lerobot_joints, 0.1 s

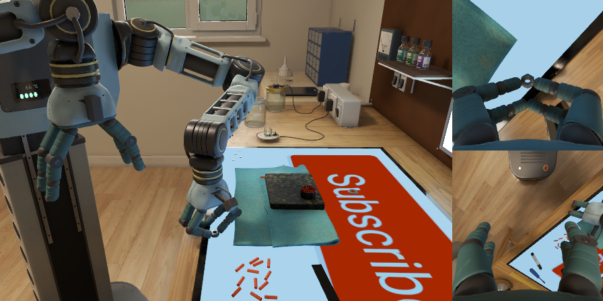R joints 94 28 -80 108 97 -100 -9, 403 -49 219, 0 0 -100, 0 100 0, 112, tips 19 -66 131, 19 66 131, -19 66 131, -19 -66 131. L joints 61 50 -84 114 -114 82 -34, 401 173 -7, 0 0 -100, -14 -99 0, 14, tips 19 15 109, 19 -15 109, -19 -7 109, -19 7 110. Torso joints 673. Camera 877 -216 449, -68 62 -39, 68 73 -1
{"right_j1.pos": 94.0, "right_j2.pos": 27.9, "right_j3.pos": -80.1, "right_j4.pos": 107.8, "right_j5.pos": 97.0, "right_j6.pos": -100.2, "right_j7.pos": -9.2, "right_grip.pos": 100, "right_thumb_x.pos": 18.6, "right_thumb_y.pos": -65.9, "right_thumb_z.pos": 131.2, "right_index_x.pos": 18.6, "right_index_y.pos": 65.7, "right_index_z.pos": 131.2, "right_middle_x.pos": -18.6, "right_middle_y.pos": 65.7, "right_middle_z.pos": 131.2, "right_ring_x.pos": -18.6, "right_ring_y.pos": -65.7, "right_ring_z.pos": 131.2, "left_j1.pos": 60.7, "left_j2.pos": 50.4, "left_j3.pos": -84.1, "left_j4.pos": 113.6, "left_j5.pos": -114.2, "left_j6.pos": 82.2, "left_j7.pos": -34.3, "left_grip.pos": 13, "left_thumb_x.pos": 18.6, "left_thumb_y.pos": 15.0, "left_thumb_z.pos": 109.2, "left_index_x.pos": 18.6, "left_index_y.pos": -15.4, "left_index_z.pos": 109.2, "left_middle_x.pos": -18.6, "left_middle_y.pos": -6.8, "left_middle_z.pos": 109.5, "left_ring_x.pos": -18.6, "left_ring_y.pos": 6.6, "left_ring_z.pos": 109.7, "t1.pos": 672.9}

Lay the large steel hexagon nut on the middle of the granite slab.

{"right_j1.pos": 94.0, "right_j2.pos": 27.9, "right_j3.pos": -80.0, "right_j4.pos": 107.7, "right_j5.pos": 97.0, "right_j6.pos": -100.2, "right_j7.pos": -9.3, "right_grip.pos": 100, "right_thumb_x.pos": 18.6, "right_thumb_y.pos": -65.8, "right_thumb_z.pos": 131.2, "right_index_x.pos": 18.6, "right_index_y.pos": 65.7, "right_index_z.pos": 131.2, "right_middle_x.pos": -18.6, "right_middle_y.pos": 65.7, "right_middle_z.pos": 131.2, "right_ring_x.pos": -18.6, "right_ring_y.pos": -65.7, "right_ring_z.pos": 131.2, "left_j1.pos": 60.8, "left_j2.pos": 50.4, "left_j3.pos": -84.1, "left_j4.pos": 113.6, "left_j5.pos": -114.2, "left_j6.pos": 82.2, "left_j7.pos": -34.4, "left_grip.pos": 0, "left_thumb_x.pos": 18.6, "left_thumb_y.pos": 12.0, "left_thumb_z.pos": 107.2, "left_index_x.pos": 18.6, "left_index_y.pos": -10.4, "left_index_z.pos": 106.2, "left_middle_x.pos": -18.6, "left_middle_y.pos": -4.9, "left_middle_z.pos": 106.5, "left_ring_x.pos": -18.6, "left_ring_y.pos": 3.6, "left_ring_z.pos": 106.7, "t1.pos": 672.7}
